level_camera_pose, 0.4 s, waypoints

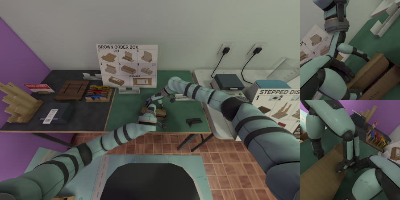R 29 576 363, -4 97 -26, -98 0 18, 81, tips 15 -7 103, 19 90 104, 4 89 105. L 16 557 315, 3 97 26, -11 26 -96, 25, tips 13 -21 104, 17 -59 105, 3 -59 105. Base. Head 0 45. Camera 1340, 0 81 59, 100 0 0
R507644341496597474402500518081t500500500i500500500m500500500 L504639329503597526489526404025t500500500i500500500m500500500 B500500500 E500500

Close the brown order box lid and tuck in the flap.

Rt498497500i499500500 L505637326501600506488506401024t501500500
